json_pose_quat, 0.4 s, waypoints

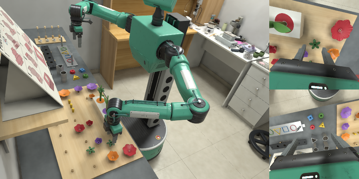R 496 -263 267, 0 0 -100, 2 100 0, 110. L 544 437 79, -1 0 -100, 1 100 0, 53. Base. Camera 880 1002 922, -47 -63 -62, -86 50 15
{"right": {"position": [0.496, -0.263, 0.267], "rotation": [0.001, 0.009, 1.000, 0.001], "gripper": 0.110}, "left": {"position": [0.544, 0.437, 0.079], "rotation": [0.004, -0.003, -1.000, -0.001], "gripper": 0.053}, "base": [0.000, 0.000, 0.000]}

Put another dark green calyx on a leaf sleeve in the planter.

{"right": {"position": [0.496, -0.264, 0.267]}, "left": {"position": [0.545, 0.438, 0.058], "rotation": [0.002, -0.005, -1.000, -0.002]}}
